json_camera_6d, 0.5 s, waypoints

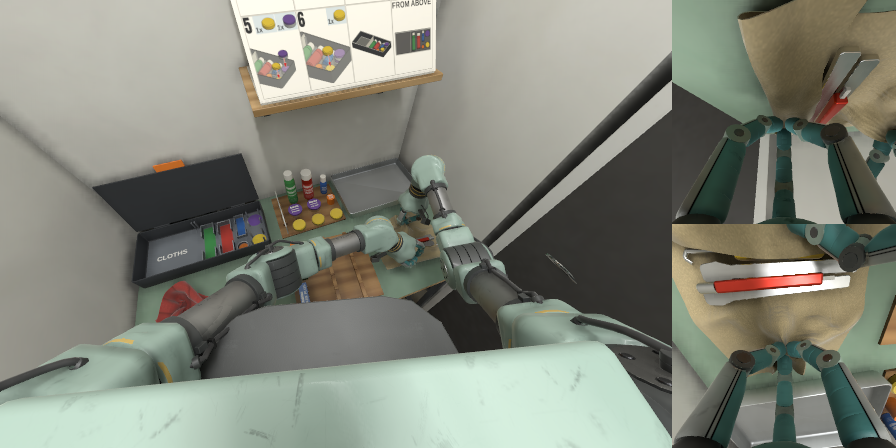R 246 -12 836, -4 58 82, -94 -29 16, 2, tips 0 -6 147, 7 7 147, -9 7 147. L 260 103 773, 63 33 70, -55 -45 70, 4, tips 0 10 146, 8 -5 147, -9 -5 147. Base. Head -5 55. Camera 1532, 0 -57 -82
{"right": {"position": [0.246, -0.012, 0.836], "rotation": [-0.332, 0.763, -0.555, -0.943, -0.291, 0.163], "gripper": 0.002, "thumb": [0.000, -0.006, 0.147], "index": [0.007, 0.007, 0.147], "middle": [-0.009, 0.007, 0.147]}, "left": {"position": [0.260, 0.103, 0.773], "rotation": [-0.546, 0.832, 0.099, -0.554, -0.447, 0.702], "gripper": 0.004, "thumb": [0.000, 0.010, 0.146], "index": [0.008, -0.005, 0.147], "middle": [-0.009, -0.005, 0.147]}, "base": [0.000, 0.000, 0.000], "head": [-0.087, 0.959]}

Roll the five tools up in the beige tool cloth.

{"right": {"position": [0.253, -0.006, 0.791], "rotation": [-0.321, 0.741, -0.590, -0.942, -0.313, 0.120], "gripper": 0.025, "thumb": [0.000, 0.018, 0.132], "index": [-0.020, -0.012, 0.125], "middle": [0.018, -0.010, 0.126]}, "left": {"position": [0.260, 0.103, 0.773], "rotation": [-0.546, 0.832, 0.099, -0.554, -0.447, 0.702], "gripper": 0.005, "thumb": [0.000, 0.010, 0.146], "index": [0.008, -0.004, 0.146], "middle": [-0.009, -0.005, 0.147]}, "base": [0.000, 0.000, 0.001], "head": [-0.088, 0.958]}
